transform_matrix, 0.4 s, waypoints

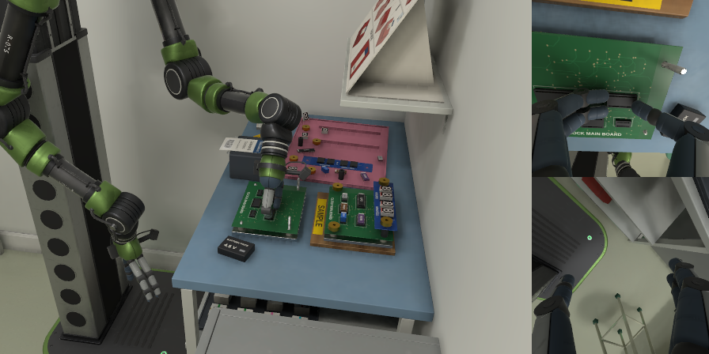R 146 -205 602, 26 -13 -96, 70 -65 28, 126, tips 0 -75 146, 12 74 147, -12 74 147. L 469 -157 831, -3 -3 -100, -3 -100 3, 27, tips 0 22 129, 12 -22 131, -12 -22 131. Base. Camera 598 -1119 1503, -12 85 -51, 99 15 2
right matrix: 0.662 0.705 0.256 0.146 0.746 -0.653 -0.131 -0.205 0.075 0.278 -0.958 0.602; gripper: 0.126; thumb: 0.000 -0.075 0.146; index: 0.012 0.074 0.147; middle: -0.012 0.074 0.147
left matrix: 0.999 -0.026 -0.026 0.469 -0.026 -0.999 -0.026 -0.157 -0.025 0.026 -0.999 0.831; gripper: 0.027; thumb: 0.000 0.022 0.129; index: 0.012 -0.022 0.131; middle: -0.012 -0.022 0.131
base: 0.000 0.000 0.000

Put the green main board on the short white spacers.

right matrix: 0.662 0.704 0.258 0.146 0.746 -0.653 -0.132 -0.205 0.075 0.279 -0.957 0.602
left matrix: 0.999 -0.025 -0.026 0.469 -0.026 -0.999 -0.025 -0.157 -0.025 0.026 -0.999 0.828; gripper: 0.013; thumb: 0.000 0.013 0.124; index: 0.012 -0.015 0.128; middle: -0.012 -0.015 0.128
